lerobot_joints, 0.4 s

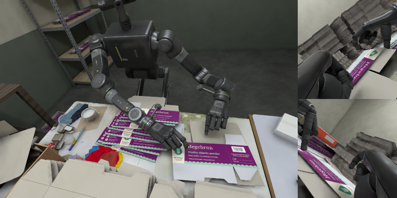R joints 79 -21 -80 39 -5 2 68, 600 366 51, 35 66 -67, 31 59 75, 40, tips 15 9 115, 15 85 116, 7 43 74, -10 40 66, -21 39 60. L joints 4 40 35 107 82 -50 -35, 508 463 52, 61 -16 -78, -75 20 -63, 0, tips 24 -47 83, 17 -53 126, 6 -44 76, -10 -40 71, -23 -39 64. Torso joints 149. Camera 880 389 580, -68 -28 -67, -26 96 -14
{"right_j1.pos": 79.4, "right_j2.pos": -21.4, "right_j3.pos": -80.2, "right_j4.pos": 39.5, "right_j5.pos": -5.2, "right_j6.pos": 1.8, "right_j7.pos": 67.5, "right_grip.pos": 41, "right_thumb_x.pos": 15.1, "right_thumb_y.pos": 9.3, "right_thumb_z.pos": 115.5, "right_index_x.pos": 14.7, "right_index_y.pos": 84.5, "right_index_z.pos": 116.3, "right_middle_x.pos": 6.5, "right_middle_y.pos": 43.5, "right_middle_z.pos": 74.1, "right_ring_x.pos": -9.6, "right_ring_y.pos": 40.0, "right_ring_z.pos": 66.0, "right_little_x.pos": -21.4, "right_little_y.pos": 39.1, "right_little_z.pos": 59.5, "left_j1.pos": 3.6, "left_j2.pos": 40.4, "left_j3.pos": 35.4, "left_j4.pos": 107.5, "left_j5.pos": 82.2, "left_j6.pos": -50.2, "left_j7.pos": -34.9, "left_grip.pos": 0, "left_thumb_x.pos": 24.3, "left_thumb_y.pos": -47.2, "left_thumb_z.pos": 82.5, "left_index_x.pos": 16.8, "left_index_y.pos": -53.4, "left_index_z.pos": 126.2, "left_middle_x.pos": 6.4, "left_middle_y.pos": -43.7, "left_middle_z.pos": 76.3, "left_ring_x.pos": -10.1, "left_ring_y.pos": -39.6, "left_ring_z.pos": 70.9, "left_little_x.pos": -22.6, "left_little_y.pos": -38.7, "left_little_z.pos": 64.4, "t1.pos": 148.7}

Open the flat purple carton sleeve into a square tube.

{"right_j1.pos": 79.6, "right_j2.pos": -21.6, "right_j3.pos": -80.2, "right_j4.pos": 39.0, "right_j5.pos": -5.1, "right_j6.pos": 2.0, "right_j7.pos": 67.6, "right_grip.pos": 42, "right_thumb_x.pos": 14.6, "right_thumb_y.pos": 8.9, "right_thumb_z.pos": 115.8, "right_index_x.pos": 14.7, "right_index_y.pos": 84.7, "right_index_z.pos": 116.3, "right_middle_x.pos": 6.6, "right_middle_y.pos": 43.5, "right_middle_z.pos": 74.2, "right_ring_x.pos": -9.6, "right_ring_y.pos": 40.0, "right_ring_z.pos": 66.1, "right_little_x.pos": -21.3, "right_little_y.pos": 39.1, "right_little_z.pos": 59.6, "left_j1.pos": 3.0, "left_j2.pos": 38.3, "left_j3.pos": 34.3, "left_j4.pos": 106.6, "left_j5.pos": 81.6, "left_j6.pos": -48.5, "left_j7.pos": -37.3, "left_grip.pos": 0, "left_thumb_x.pos": 20.8, "left_thumb_y.pos": -44.3, "left_thumb_z.pos": 80.2, "left_index_x.pos": 16.8, "left_index_y.pos": -48.6, "left_index_z.pos": 124.7, "left_middle_x.pos": 6.0, "left_middle_y.pos": -43.5, "left_middle_z.pos": 74.4, "left_ring_x.pos": -10.2, "left_ring_y.pos": -39.9, "left_ring_z.pos": 66.0, "left_little_x.pos": -22.2, "left_little_y.pos": -39.1, "left_little_z.pos": 59.8, "t1.pos": 148.7}
